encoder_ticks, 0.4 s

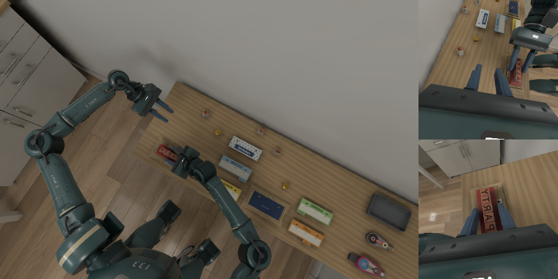R joints 75 -7 -84 73 -82 51 -35, 384 267 38, -18 72 -67, 97 26 1, 41. L joints 97 77 -96 82 -41 76 -76, 477 368 128, 20 -74 -65, -97 -26 0, 29. Torso joints 291. Base. Camera 379 63 1014, 15 14 -98, 69 -72 0
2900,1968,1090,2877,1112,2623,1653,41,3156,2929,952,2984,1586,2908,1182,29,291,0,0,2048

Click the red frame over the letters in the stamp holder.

2891,1963,1083,2863,1110,2622,1643,25,3154,2926,951,2977,1588,2912,1178,29,290,0,0,2048
